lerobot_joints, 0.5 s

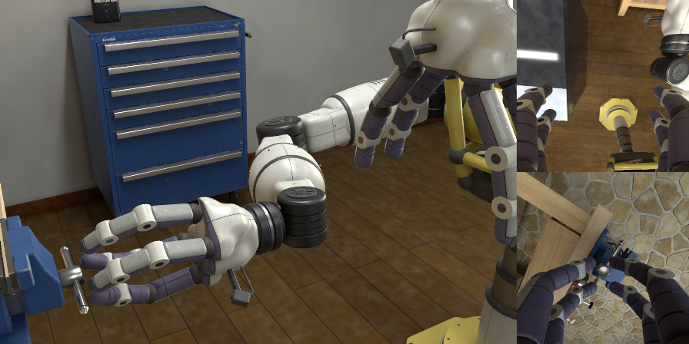R joints 88 11 -78 74 -8 -69 49, 1133 -68 925, 99 -13 2, 6 54 84, 26, tips 29 -26 234, 29 26 235, -29 26 234, -29 -26 234. L joints 146 15 -125 62 -39 100 -57, 753 201 1068, 0 0 -100, -5 -100 0, 202, tips 29 117 235, 29 -117 235, -29 -117 235, -29 117 235. Torso joints 298. Camera 1292 567 1378, -51 -74 -44, -82 57 -1
{"right_j1.pos": 87.7, "right_j2.pos": 11.0, "right_j3.pos": -78.1, "right_j4.pos": 74.1, "right_j5.pos": -7.6, "right_j6.pos": -69.2, "right_j7.pos": 49.1, "right_grip.pos": 13, "right_thumb_x.pos": 29.5, "right_thumb_y.pos": -25.8, "right_thumb_z.pos": 234.3, "right_index_x.pos": 29.5, "right_index_y.pos": 25.7, "right_index_z.pos": 234.6, "right_middle_x.pos": -29.5, "right_middle_y.pos": 26.1, "right_middle_z.pos": 234.2, "right_ring_x.pos": -29.5, "right_ring_y.pos": -25.7, "right_ring_z.pos": 234.1, "left_j1.pos": 146.2, "left_j2.pos": 14.6, "left_j3.pos": -124.8, "left_j4.pos": 62.2, "left_j5.pos": -39.4, "left_j6.pos": 100.4, "left_j7.pos": -56.6, "left_grip.pos": 100, "left_thumb_x.pos": 29.5, "left_thumb_y.pos": 116.8, "left_thumb_z.pos": 234.6, "left_index_x.pos": 29.5, "left_index_y.pos": -116.7, "left_index_z.pos": 234.6, "left_middle_x.pos": -29.5, "left_middle_y.pos": -116.7, "left_middle_z.pos": 234.6, "left_ring_x.pos": -29.5, "left_ring_y.pos": 116.8, "left_ring_z.pos": 234.5, "t1.pos": 298.2}

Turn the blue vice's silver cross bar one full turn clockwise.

{"right_j1.pos": 101.4, "right_j2.pos": 11.4, "right_j3.pos": -98.7, "right_j4.pos": 74.1, "right_j5.pos": 6.1, "right_j6.pos": -69.4, "right_j7.pos": -3.4, "right_grip.pos": 13, "right_thumb_x.pos": 29.5, "right_thumb_y.pos": -25.9, "right_thumb_z.pos": 234.3, "right_index_x.pos": 29.5, "right_index_y.pos": 26.4, "right_index_z.pos": 234.5, "right_middle_x.pos": -29.5, "right_middle_y.pos": 25.8, "right_middle_z.pos": 234.3, "right_ring_x.pos": -29.5, "right_ring_y.pos": -25.5, "right_ring_z.pos": 233.8, "left_j1.pos": 146.3, "left_j2.pos": 14.6, "left_j3.pos": -124.8, "left_j4.pos": 62.1, "left_j5.pos": -39.4, "left_j6.pos": 100.5, "left_j7.pos": -56.7, "left_grip.pos": 100, "left_thumb_x.pos": 29.5, "left_thumb_y.pos": 116.8, "left_thumb_z.pos": 234.6, "left_index_x.pos": 29.5, "left_index_y.pos": -116.7, "left_index_z.pos": 234.6, "left_middle_x.pos": -29.5, "left_middle_y.pos": -116.7, "left_middle_z.pos": 234.6, "left_ring_x.pos": -29.5, "left_ring_y.pos": 116.8, "left_ring_z.pos": 234.5, "t1.pos": 297.4}
